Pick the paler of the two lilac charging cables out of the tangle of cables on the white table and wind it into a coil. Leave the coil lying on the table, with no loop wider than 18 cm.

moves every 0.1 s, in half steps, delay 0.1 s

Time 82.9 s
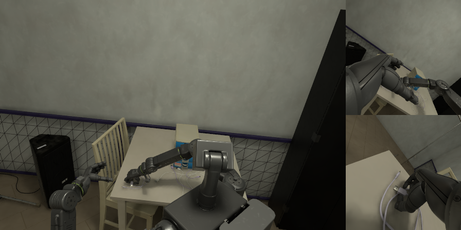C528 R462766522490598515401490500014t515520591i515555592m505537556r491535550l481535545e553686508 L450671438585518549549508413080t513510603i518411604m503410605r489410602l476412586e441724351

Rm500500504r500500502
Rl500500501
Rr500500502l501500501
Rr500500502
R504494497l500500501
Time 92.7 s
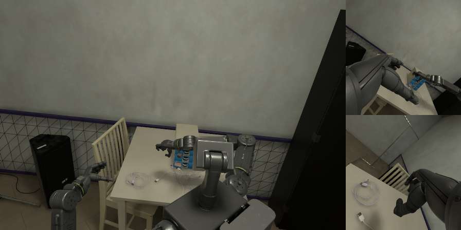C528 R504711529469592524413462532026t513513591i513565592m505537562r492533555l482534549e613673507 L450671438585518549549508413080t513510603i518411604m503410605r489410602l476412586e441724351

hold
hold
hold
hold
hold
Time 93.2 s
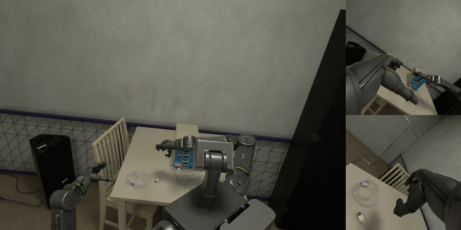C528 R504712529469592525413462532026t513513591i513565592m505537562r492533555l482534549e613673507 L450671438585518549549508413080t513510603i518411604m503410605r489410602l476412586e441724351

hold
hold
hold
hold
hold
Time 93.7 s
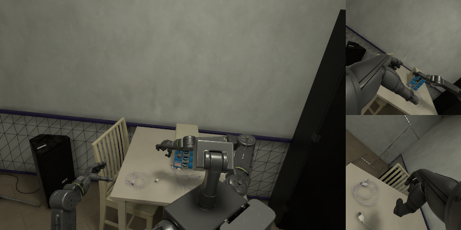C528 R504712529469592525413462532026t513513591i513565592m505537562r492533555l482534549e613673507 L450671438585518549549508413080t513510603i518411604m503410605r489410602l476412586e441724351

done
